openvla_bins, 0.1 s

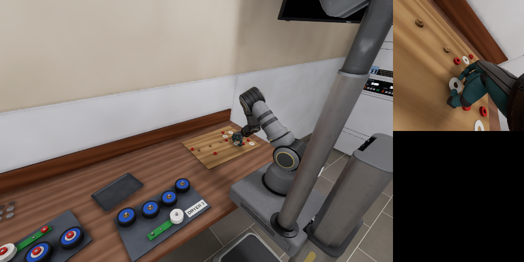R 264 85 1225, -3 85 52, -47 -47 75, 17, tips 14 18 91, 14 58 92, 5 37 59. Base. Camera 1540, 3 -86 -51

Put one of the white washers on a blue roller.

124 126 122 128 126 127 7 128 128 128 128 128 128 128 128 128 128 128 128
